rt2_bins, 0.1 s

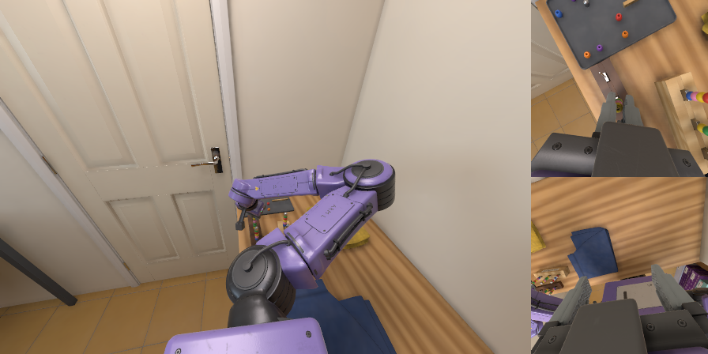R 355 46 496, 0 0 -100, 0 -100 0, 94. L 73 610 111, 17 39 -90, 83 -55 -8, 14. Base. Head 84 33. Camera 60 89 636, 9 83 -55, 99 -10 0

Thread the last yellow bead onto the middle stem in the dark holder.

0 128 128 128 128 128 128 0 128 128 127 128 128 128 226 128 128 128 128 128
